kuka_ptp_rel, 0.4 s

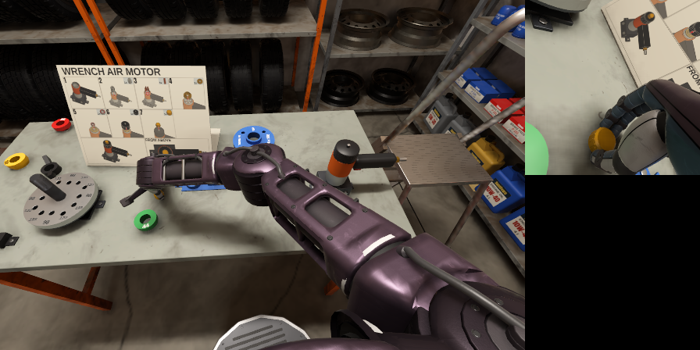R joints 71 -9 -101 53 47 -48 58, 570 174 15, 0 0 -100, 92 40 0, 20, tips 13 19 104, 20 52 105, 6 51 105, -8 34 55, -18 33 49. Torso joints 719. Base. Camera 124 -21 582, 59 -17 -79, -28 -96 0

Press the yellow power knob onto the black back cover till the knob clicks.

GRIP(3.8)
SET_thumb({thumb_x 0.7, thumb_y 5.1, thumb_z -1.7})
SET_index({index_x -0.4, index_y -2.6, index_z -0.9})
SET_middle({middle_x -0.5, middle_y -2.6, middle_z -1.2})
SET_ring({ring_x 0.1, ring_y -0.1, ring_z -3.7})
SET_little({little_x 0.1, little_y 0.0, little_z -2.9})
